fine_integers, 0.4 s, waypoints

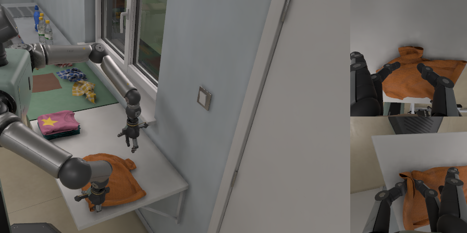R 406 -135 794, -10 24 -97, -39 88 26, 0, tips 0 -4 142, 23 87 141, 0 8 150, -23 78 145. L 579 185 885, 0 0 -100, 40 -92 0, 36, tips 0 28 145, 23 -98 133, 0 -26 146, -23 -103 129. Base. Camera 467 -1229 2049, 19 81 -55, 98 -14 12
40580,-13464,79427,6343,-29973,-3916,0,0,-372,14226,2303,8745,14107,0,757,14952,-2303,7752,14491,57941,18540,88471,-30733,-6465,39,3611,0,2782,14450,2303,-9791,13326,0,-2599,14640,-2303,-10255,12928,0,0,0

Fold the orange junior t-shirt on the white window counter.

40570,-13439,79438,6350,-29972,-3932,13,0,1632,13054,2303,8903,14035,0,-3581,11683,-2303,7755,14487,57933,18563,88468,-30737,-6468,37,3627,0,2829,14488,2303,-10255,12859,0,-2640,14671,-2303,-10253,12942,-1,-13,-6
